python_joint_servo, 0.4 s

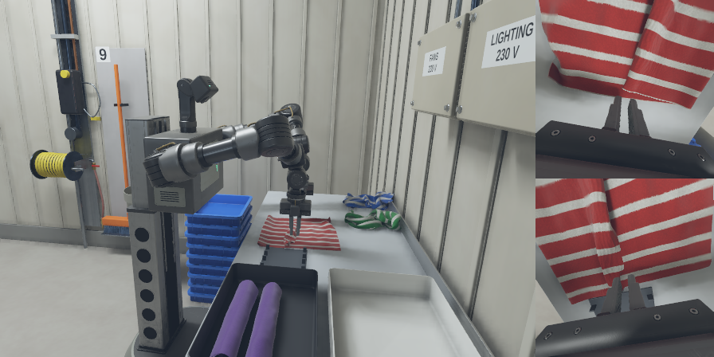R joints 110 8 -115 106 -63 14 94, 480 -72 51, 0 0 -100, 100 3 0, 13. L joints 113 23 -121 114 -62 11 90, 478 179 50, 0 0 -100, -100 -3 0, 13. Torso joints 624. Base. Camera 580 -1249 558, -17 95 -25, 98 17 1
right.servo_j([1.927, 0.145, -2.016, 1.843, -1.099, 0.240, 1.647])
right.gripper.move(0.013)
left.servo_j([1.974, 0.399, -2.110, 1.998, -1.082, 0.186, 1.571])
left.gripper.move(0.013)
torso.move(0.624)
base.move(0.000, 0.000, 0.000)

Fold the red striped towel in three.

right.servo_j([1.972, 0.129, -2.043, 1.708, -1.101, 0.342, 1.536])
left.servo_j([2.006, 0.377, -2.106, 1.863, -1.109, 0.282, 1.470])
